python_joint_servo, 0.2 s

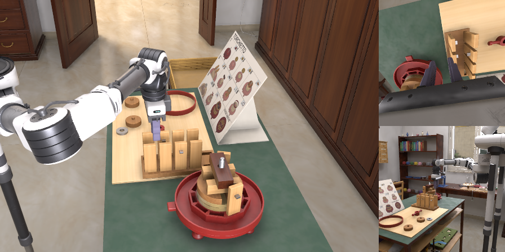R joints 57 104 -82 121 106 -89 57, 643 43 197, 1 0 -100, -15 99 0, 28. Torso joints 642. Base. Camera 679 -900 858, 5 83 -56, 100 -5 2
arm.servo_j([0.988, 1.816, -1.433, 2.117, 1.843, -1.553, 0.994])
arm.gripper.move(0.028)
torso.move(0.642)
base.move(0.000, 0.000, 0.000)

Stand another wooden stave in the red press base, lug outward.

arm.servo_j([0.948, 1.809, -1.462, 2.216, 1.829, -1.511, 1.167])
